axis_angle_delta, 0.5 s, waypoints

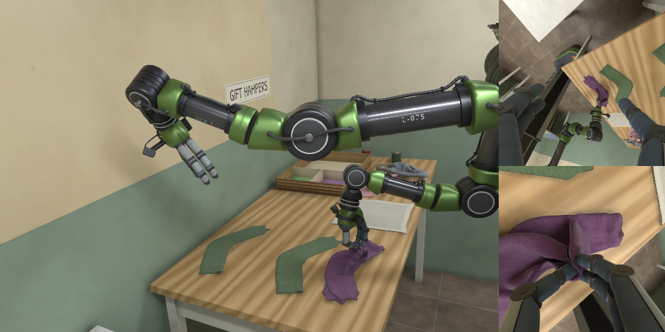R 464 -120 853, -17 -33 -93, -43 -82 37, 0, tips 0 -13 142, 12 0 145, -12 -1 146. L 716 330 1217, -42 -21 -88, 76 -62 -21, 100, tips 0 59 145, 12 -58 147, -12 -58 147. Base. Camera 163 1040 1500, 49 -82 -29, -87 -49 -8

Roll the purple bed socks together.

right position: 0.1 1.1 -2.2; rotation: -0.70 0.41 -0.58 6.9; thumb: 0.0 1.6 -0.8; index: 0.0 -1.4 -0.8; middle: 0.0 -1.7 -1.0
left position: 0.0 0.0 0.0; gripper: 10.0; thumb: 0.0 0.0 0.0; index: 0.0 0.0 0.0; middle: 0.0 0.0 0.0
base: 0.0 0.0 0.0
